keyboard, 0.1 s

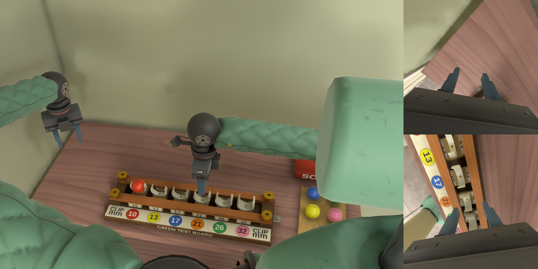R -6 913 800, -1 100 1, 19 -1 98, 54. L -427 882 949, 0 100 0, 92 0 39, 50. Base. Camera 1022, -1 67 74, 100 1 0

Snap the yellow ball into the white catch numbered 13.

R> d29 s4
